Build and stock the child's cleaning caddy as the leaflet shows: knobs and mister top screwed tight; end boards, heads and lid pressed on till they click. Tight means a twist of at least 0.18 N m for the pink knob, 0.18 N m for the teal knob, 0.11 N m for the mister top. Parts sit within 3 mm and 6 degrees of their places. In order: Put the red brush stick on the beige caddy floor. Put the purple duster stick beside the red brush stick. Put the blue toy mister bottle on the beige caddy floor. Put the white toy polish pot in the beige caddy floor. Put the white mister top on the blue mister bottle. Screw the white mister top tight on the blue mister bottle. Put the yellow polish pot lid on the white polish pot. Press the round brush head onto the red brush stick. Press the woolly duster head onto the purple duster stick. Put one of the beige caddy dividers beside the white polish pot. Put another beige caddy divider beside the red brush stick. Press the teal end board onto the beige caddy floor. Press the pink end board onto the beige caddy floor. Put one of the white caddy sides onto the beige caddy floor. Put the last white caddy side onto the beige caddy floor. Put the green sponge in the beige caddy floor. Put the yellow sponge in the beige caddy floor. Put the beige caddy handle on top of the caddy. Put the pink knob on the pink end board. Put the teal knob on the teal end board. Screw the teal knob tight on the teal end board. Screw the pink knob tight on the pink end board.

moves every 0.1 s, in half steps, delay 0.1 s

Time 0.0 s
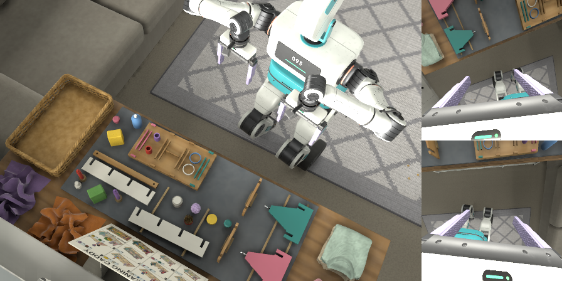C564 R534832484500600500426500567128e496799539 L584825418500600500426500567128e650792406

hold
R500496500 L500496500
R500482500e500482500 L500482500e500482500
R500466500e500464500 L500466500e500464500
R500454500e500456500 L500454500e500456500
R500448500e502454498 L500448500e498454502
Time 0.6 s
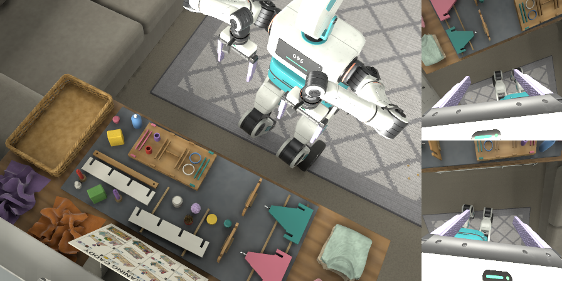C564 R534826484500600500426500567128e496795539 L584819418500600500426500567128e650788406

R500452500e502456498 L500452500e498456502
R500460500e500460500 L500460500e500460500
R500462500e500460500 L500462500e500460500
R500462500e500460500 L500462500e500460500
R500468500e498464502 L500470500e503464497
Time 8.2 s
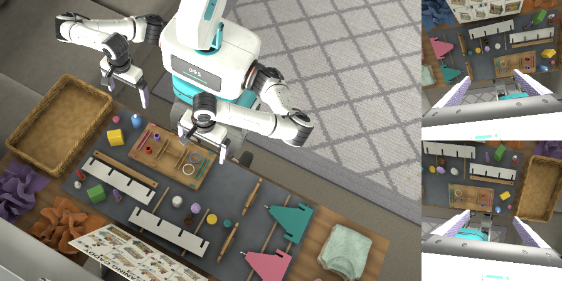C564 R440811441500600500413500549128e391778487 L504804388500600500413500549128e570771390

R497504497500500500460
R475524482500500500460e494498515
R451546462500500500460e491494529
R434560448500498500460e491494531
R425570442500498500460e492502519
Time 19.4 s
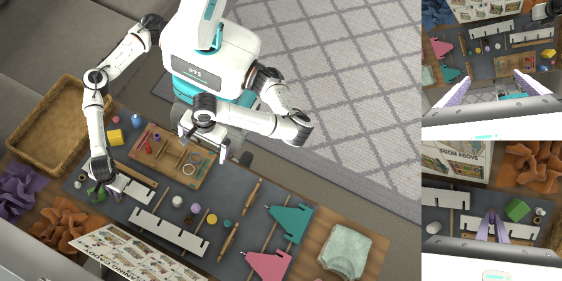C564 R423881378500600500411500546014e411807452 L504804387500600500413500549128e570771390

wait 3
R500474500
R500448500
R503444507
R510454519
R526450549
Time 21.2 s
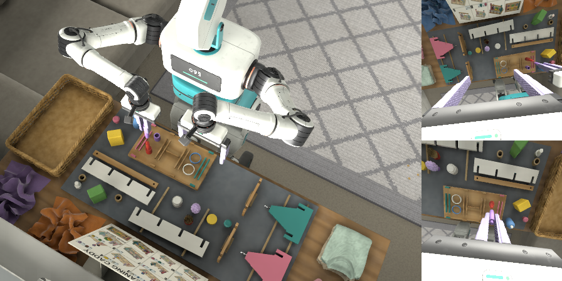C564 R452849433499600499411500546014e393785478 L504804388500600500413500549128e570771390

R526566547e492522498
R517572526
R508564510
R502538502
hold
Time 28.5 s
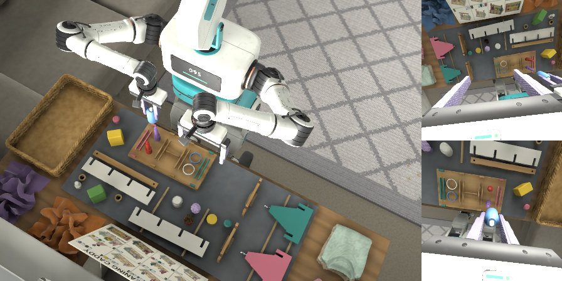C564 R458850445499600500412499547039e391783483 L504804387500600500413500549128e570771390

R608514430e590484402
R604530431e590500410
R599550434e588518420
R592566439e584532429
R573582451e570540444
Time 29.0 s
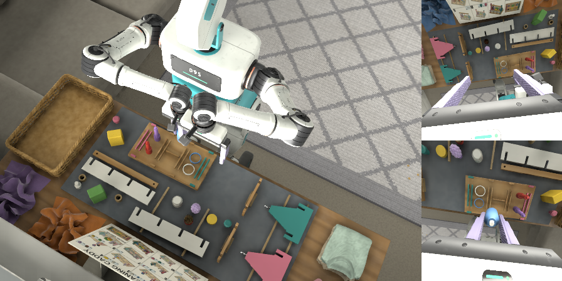C564 R487857427499600501412498547039e416781456 L504804387500600500413500549128e570771390

R551590464
R529582480
R510564490
R501536496
R500512500498500500500
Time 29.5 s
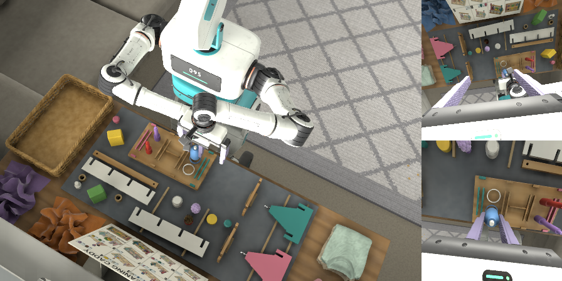C564 R497877420499600500412499547039e429791445 L504804387500600500413500549128e570771390

hold
hold
hold
R498512500
R498522498
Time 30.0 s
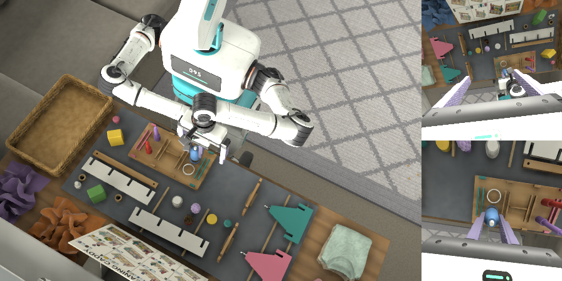C564 R497878420499600499412500547039e429792445 L504804387500600500413500549128e570771390

R500522498502500498500
R500516500
R500510500
hold
hold
hold
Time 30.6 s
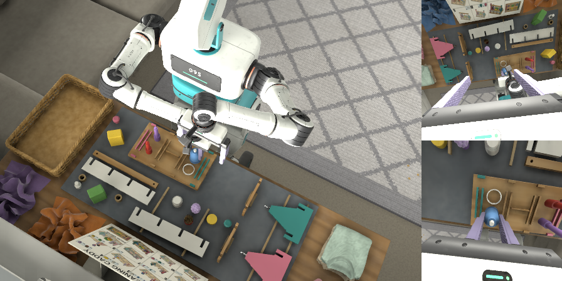C564 R497882420500600500412500547039e429795445 L504804388500600500413500549128e570771390

R500502500500500500516
hold
hold
R500502500
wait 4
R498470500 L485534493500500500460e503494503
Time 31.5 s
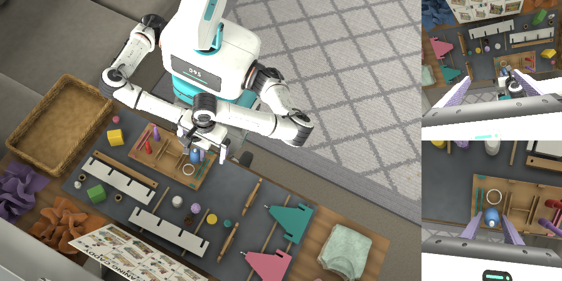C564 R497883420500600500412500547055e429795445 L504804387500600500413500549128e570771390

R492438500 L471570485500500500460e503492505
R476422499 L463596481500498500460e495512493
R458422497 L460610479e486534480
R431434495 L460616477500498502460e481542475
R407450495 L462616479500498502472e477544476
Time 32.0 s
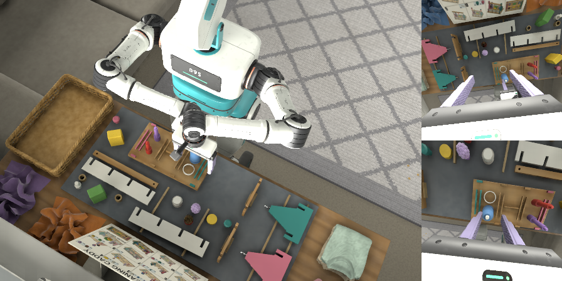C564 R491867420500600500412500547055e423787449 L496824384501600500413501548094e569773389

R390468496 L461618481e474546478
R382484496 L461618481e470556477
R380498495 L466618480e468560478
R381510493 L467618482500498502500
R381518493 L469614483
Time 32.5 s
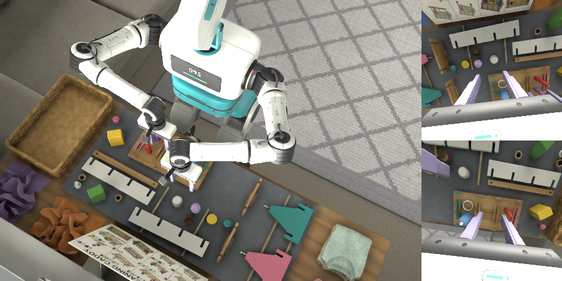C564 R461859418501600500412500547055e402786465 L486857378501600500412500548066e560788382

R382524494 L473608484
R386528495500500502500e459520552 L482586490
R397532495 L491560496
R423528495 L496528499
R451522497 L500508498
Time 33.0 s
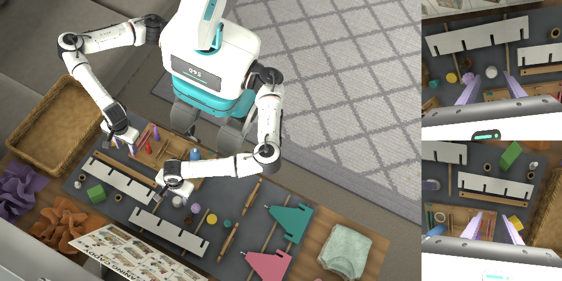C564 R430866417500600500412500547055e389793480 L480883375500600500412500547066e553801380

R478512499
hold
hold
hold
hold
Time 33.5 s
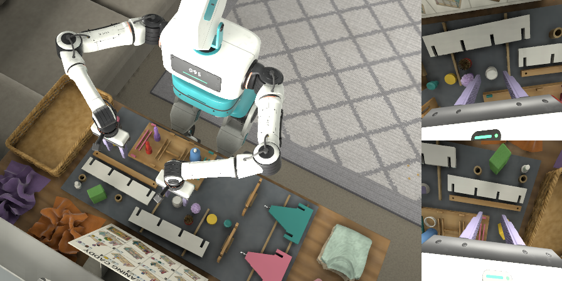C564 R423869416500600500412500547055e387795482 L480884375500600500412500547066e554801380

L500520500500498498500
L500540500
L500542500
L500530500
R500500500 L502516500
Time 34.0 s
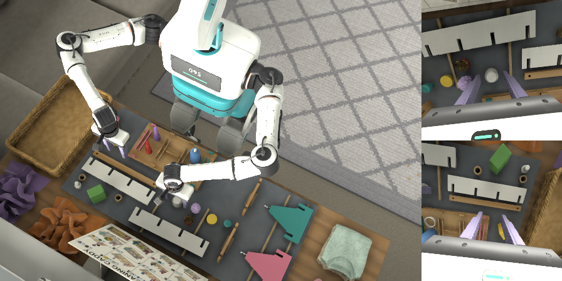C564 R423869416500600500412500547055e388795482 L480890375501600500411501546066e552804380

hold
L500500500
L498500500500500500461
hold
L500500500
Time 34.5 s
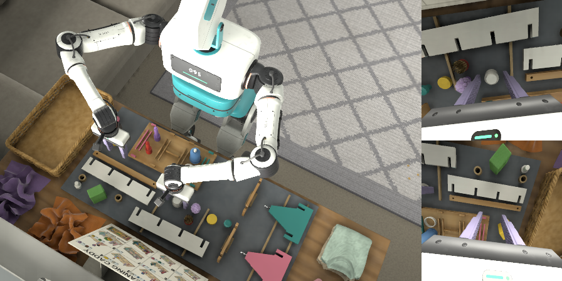C564 R423869416500600500412500547055e388795482 L480892375501600500411501546066e552805380

hold
hold
hold
hold
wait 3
L503476507
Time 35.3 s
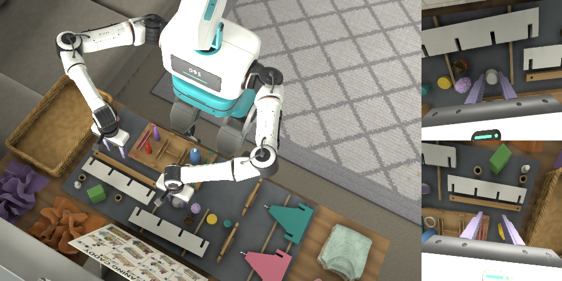C564 R423869416500600500412500547055e388795482 L480892375501600500411501546038e552805380

L506450520
L515444553e520460502
L526452586
L533472606
L533492614
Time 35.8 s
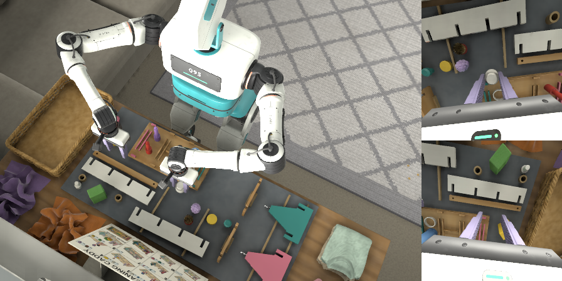C564 R423869416500600500412500547055e388795482 L484881389500600499411500546038e556798380

L529512597
L521520568
L512516538
hold
hold
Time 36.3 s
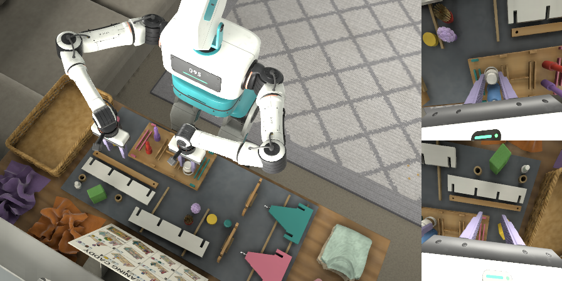C564 R423869416500600500412500547055e388795482 L490883408501600500411501546038e557797380

L500500500502500500500
hold
hold
L500514498e498498500
L502524498
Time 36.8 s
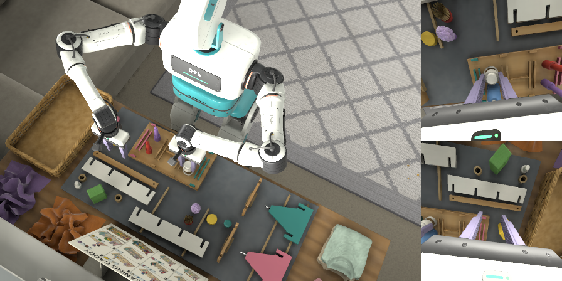C564 R423869416500600500412500547055e388795482 L490884408500600501411500546038e558798380

L502524500
L502518500
L500508500
hold
hold
L500504500500500500515
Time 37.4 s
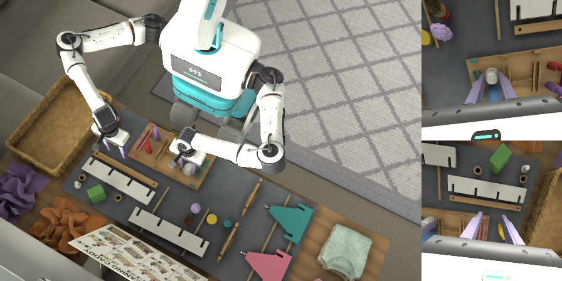C564 R423869416500600500412500547055e387795482 L491888408501600501411500546038e557799380

hold
hold
hold
hold
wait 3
R475508484500500500487 L504468493
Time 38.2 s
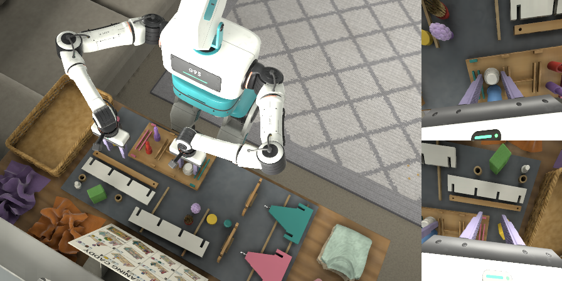C564 R423869416500600500412500547055e387795482 L491889408501600501411500546053e557799380

R448516468 L508436481
R428524457 L520426455
R417532450 L535432428500500500500
R412534445 L548446406
R410536443 L555462394
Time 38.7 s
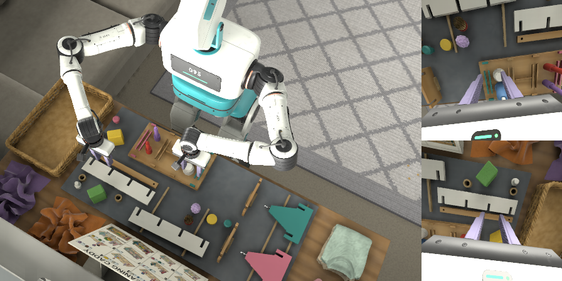C564 R408874407500600501412500547042e388799479 L495874398500600500411500546053e567794381

R412534445498498502500 L556478390e563502512
R417530448 L553492395498500500500e549504511
R434522458 L541502421e529506507
R452516469 L526508449
R473508482 L512506474
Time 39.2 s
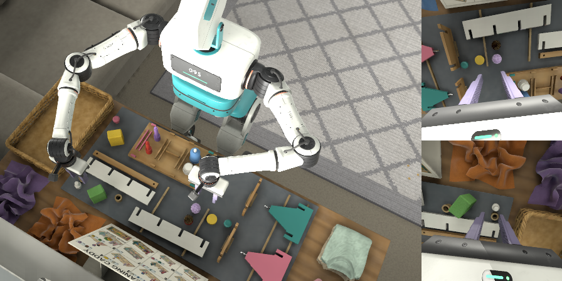C564 R386882394501600501411500546042e395807468 L509868371499600501411499546053e583795384

hold
R498500498500500502500 L500502500
hold
hold
R502500500
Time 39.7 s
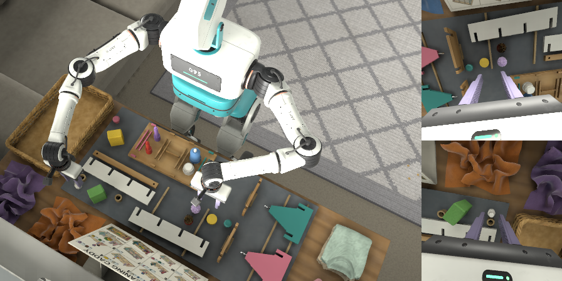C564 R382883392500600500411500546042e398808465 L510869367500600500411500546053e584795384

hold
hold
hold
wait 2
R500520500
R500538500
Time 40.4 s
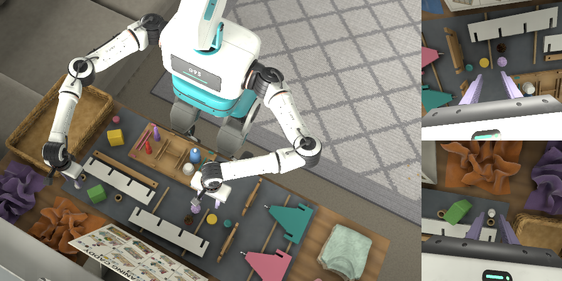C564 R382884392500600500411500546042e397808465 L510869367500600500411500546053e584795384

R500538500
R500526500
R500514500
hold
hold
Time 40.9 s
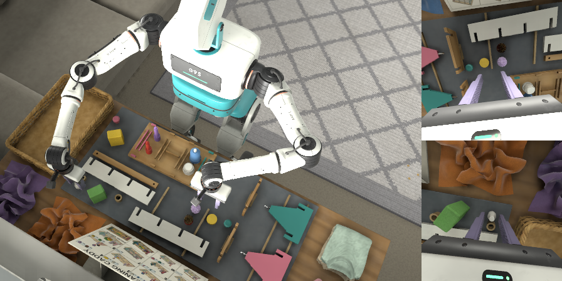C564 R383891392500600500411500546042e398812464 L510869367500600500411500546053e584795384

R500500500500500500460
R498500500500500500460
R498500500500500500460
hold
R502500500500500500469
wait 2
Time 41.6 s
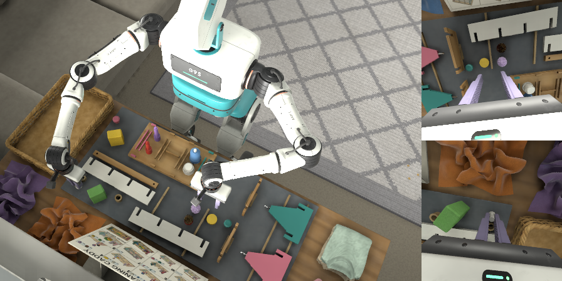C564 R383891392500600500411500546014e398812464 L510869367500600500411500546053e584795384

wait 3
R500482500
R504462501
R531458507500490500500
R562464516500480498500
R591464525500470498500e479466528
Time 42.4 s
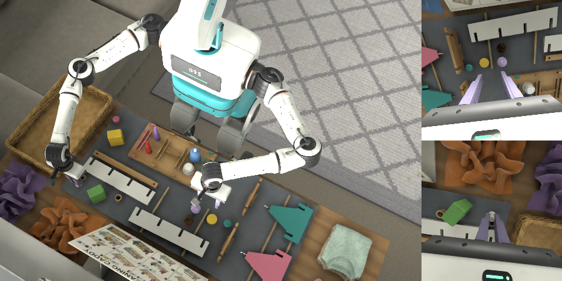C564 R385885392500600500410500543014e396809466 L510869367500600500411500546053e584795384

R614464530500462498500e484466523
R624466532502460498500e495468513
R624468532502460498500e504474499
R626472533502458498500
R628472531500458498500 L500498500
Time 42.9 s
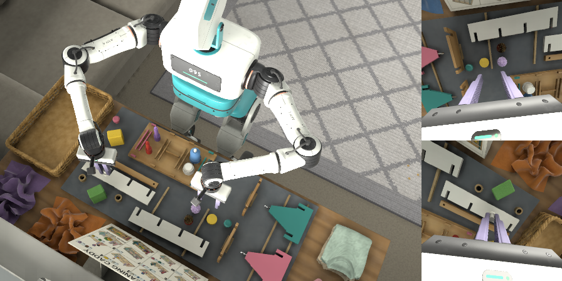C564 R415876400499600499401499511014e393800471 L510869367500600500411500546053e584795384

R628472531500460498500
R626474531502458498500
R626476531502458498500
R626476533500460498500
R626474533500460498500e553480455
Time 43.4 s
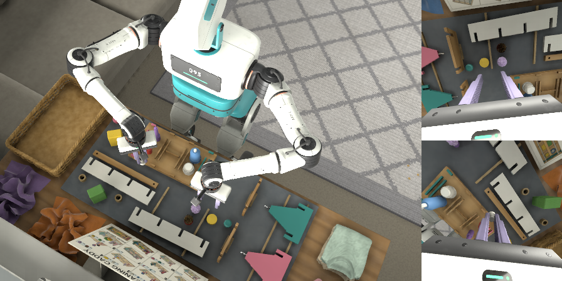C564 R447869407499600500403499475014e400795464 L510869367500600500411500546053e584795384

R626476531502458498500e562478453
R624478530500458498500e570482452
R620482531500460498500
R604486528500466498500
R581492521500474498500
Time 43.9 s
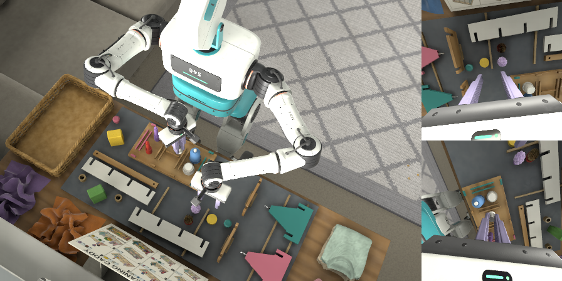C564 R485862417500600500423500436014e418790451 L510869367500600500411500546053e584795384

R547508511500484500500
R520520504
R504516501
R500506500498500498500
hold
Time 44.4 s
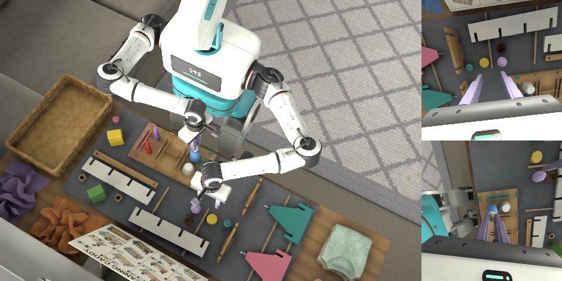C564 R497864420500600500432500427014e427791446 L510869367500600500411500546053e584795384

hold
hold
R500510498
R501520496502500502500
R499522496
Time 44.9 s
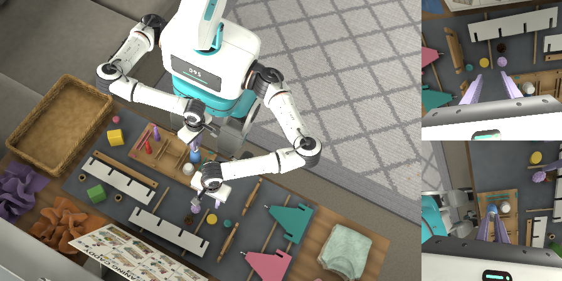C564 R497865420500600500432500427014e426791446 L510869367500600500411500546053e584795384

R498518498
R500510500
hold
hold
R500508500500544500500
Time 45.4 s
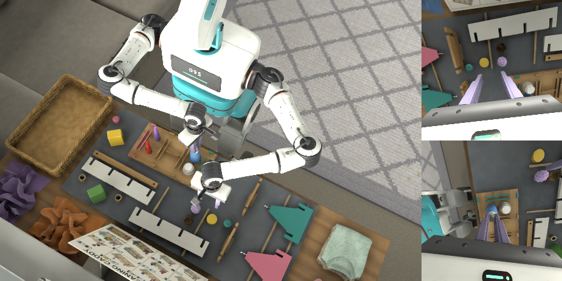C564 R497867419499600500432500427014e427793446 L510869367500600500411500546053e584795384

R500508500500588500500
R500508500500602500500e503482503
R500508500500604500500e505478503
R502508500500606500500e505482503
R502508500500606500500e505484503
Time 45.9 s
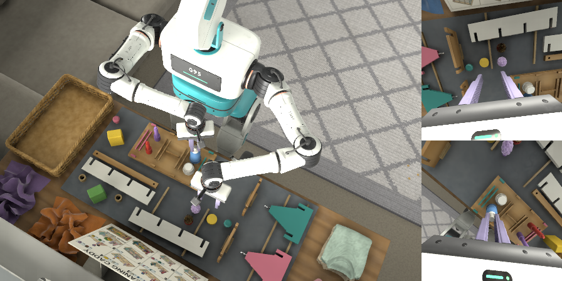C564 R497867419500600500400500500014e428789446 L510869367500600500411500546053e584795384

R502508500500604498500e503484505
R502508500500604498500e503482505
R502508500500606498500e505482505
R502508500500606498500e507480506
R502508500500604500500
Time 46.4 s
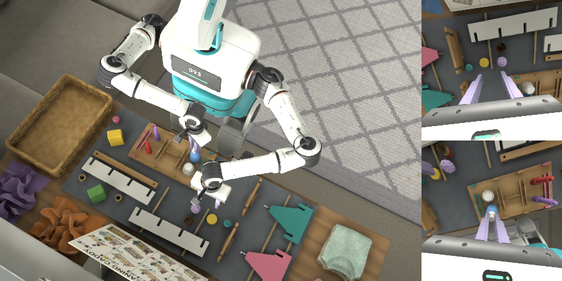C564 R497868419500600500438500578014e430783448 L510869367500600500411500546053e584795384

R502508500500604500500
R502508498500606498500
R502508498498606498500
R500508500498604500500e516470510
R500508500500604500500e521468509
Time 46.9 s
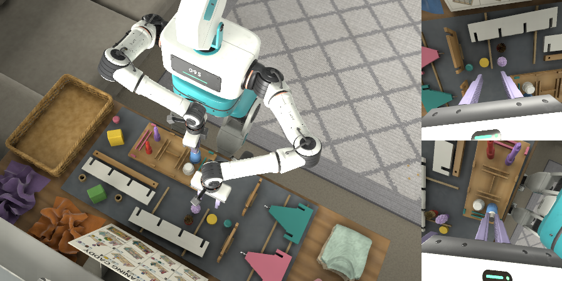C564 R497868419500600500541500591014e432777450 L510869367500600500411500546053e584795384

R500508498500606500500e523470509
R500508498500606500500
R500510500500604500500
R500510500500604500500
R500510500500606500500
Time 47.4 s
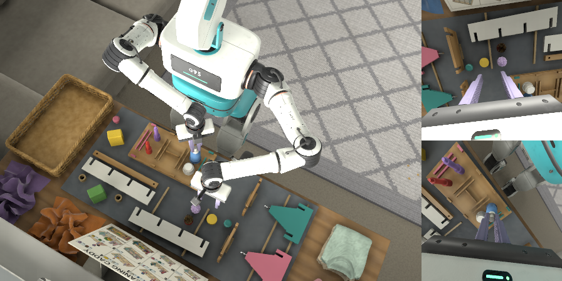C564 R497868419500600500599500515014e438768453 L510869367500600500411500546053e584795384

R500510500500606500500
R500508500500604500500e542468516
R500508500500604500500e540472515
R500508498500606500500e521490505
R500508498500606500500e506500499
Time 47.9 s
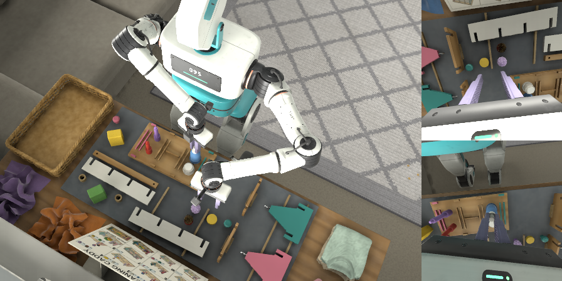C564 R497868420500600500566500425014e446760457 L511869367500600500411500546053e584795384

R500508498500604500500e501504496
R500508500498596500500e495508495
R500508500498560500500e493508494
R500508498500522498500
R500508498
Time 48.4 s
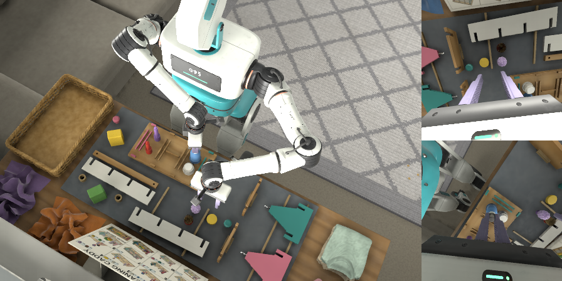C564 R497868420499600500496500400014e446760457 L510869367500600500411500546053e584795384

hold
R500508500500500500515
R498504500500500500510
R498500500
R498498500
R500498500500494500500
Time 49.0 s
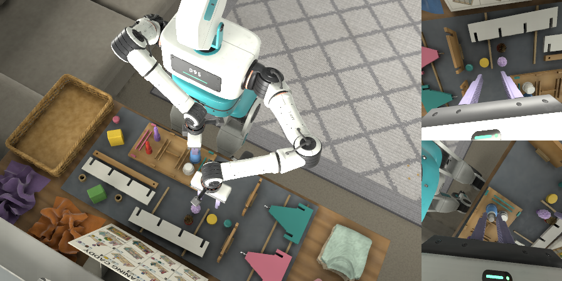C564 R497868419500600500495500400029e446760457 L510869367500600500411500546053e584795384

R500500502500454500500
R500500500498414500500
R500500500500396500500
R500500500500394500500
R500500500500394500500
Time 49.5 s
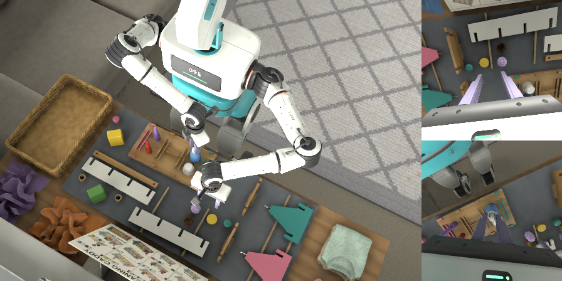C564 R497868420499600500557500418024e441765454 L510869367500600500411500546053e584795384

R500500500500392500500
R500502500500392500500
R500502500500394500500
R500500500500394500500
R502500500500392500500
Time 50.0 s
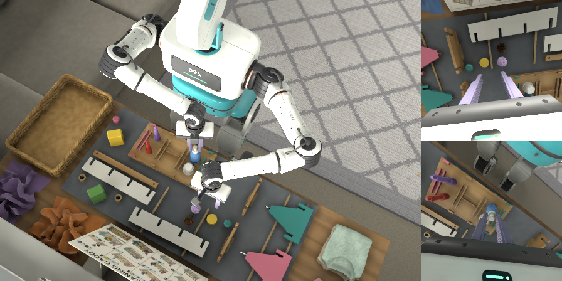C564 R497868420500600500600500507024e433774451 L510869367500600500411500546053e584795384

R502500500500392500500
R500500500500394500500e487526493
R500502500500394500500
R500502500500394500500
R500500500500392500500
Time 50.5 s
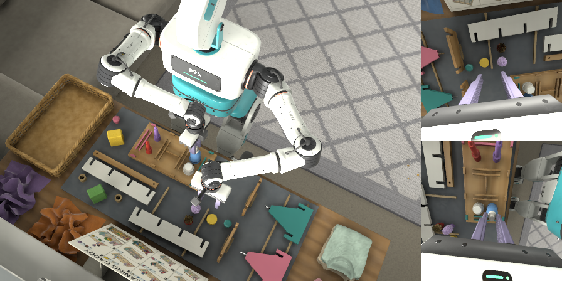C564 R497868420500600500545500589024e430782448 L510869367500600500411500546053e584795384

R500500500500392500500e493518496
R500500500502394500500
R500500500502394500500
R500500502500392500500
R500500500500392500500
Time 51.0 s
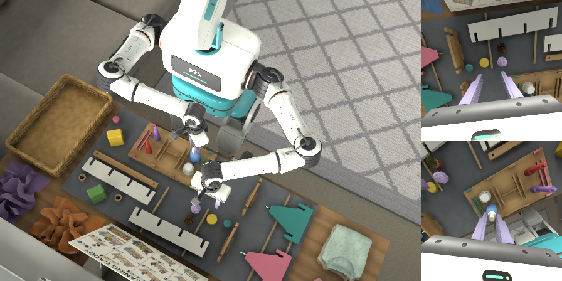C564 R497868420500600500447500585024e428789447 L510869367500600500411500546053e584795384

R500500500500394500500
R500500500500400500500
R500502500500438500500
R500502500500480500500
hold
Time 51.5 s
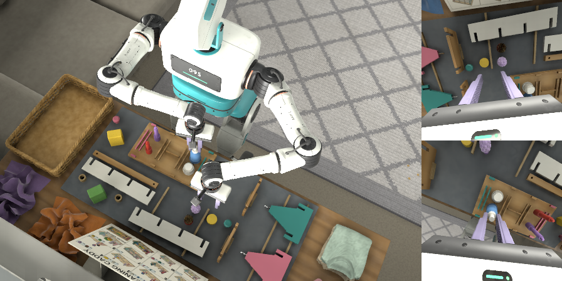C564 R497868420500600501403500523024e427794446 L510869367500600500411500546053e584795384

R500498500500500500476
hold
R500500500
hold
R500502500
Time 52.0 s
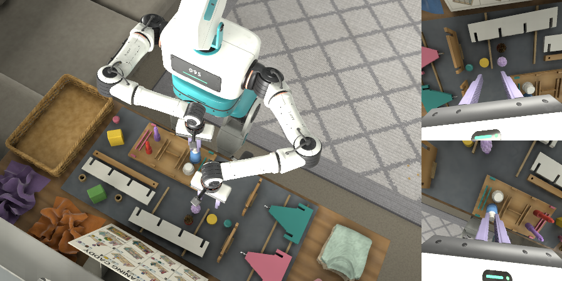C564 R497868420500600501402500521014e427794446 L510869367500600500411500546053e584795384

R500506500
R500510500500508500500
R500512500500546500500e504490501
R500512500500584500500
R500512500500602500500
R500512500500606500500
